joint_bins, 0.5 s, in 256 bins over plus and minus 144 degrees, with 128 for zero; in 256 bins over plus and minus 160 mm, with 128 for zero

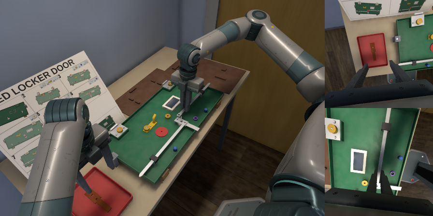R joints 108 28 -100 107 -74 81 -18, 554 -73 40, -1 6 -100, -100 -9 0, 11. L joints 122 63 -104 108 108 -99 49, 525 399 128, 0 0 -100, 9 -100 0, 80. Torso joints 549. Camera 166 491 686, 50 -53 -69, -76 -65 -5

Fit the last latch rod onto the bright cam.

128 127 127 128 127 128 129 0 128 128 128 128 128 128 128 159 128
